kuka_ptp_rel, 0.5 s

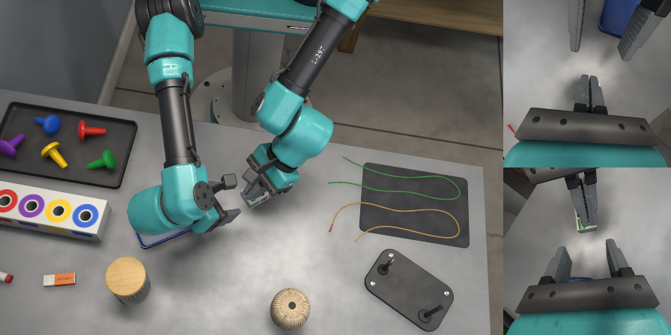R joints -11 73 33 21 97 66, 754 -28 67, -44 56 -70, 79 62 0, 58. L joints -16 48 92 8 18 -47, 719 33 62, 36 -45 -82, -79 -62 0, 1. Camera 1167 20 1071, -45 0 -90, -10 99 5

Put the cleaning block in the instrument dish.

R: PTP_REL {A1 -1.08, A2 -1.88, A3 8.20, A4 0.26, A5 -6.25, A6 -1.34}
L: PTP_REL {A1 0.61, A2 -4.75, A3 3.59, A4 0.22, A5 1.22, A6 -0.71}
L: GRIP(0.4)
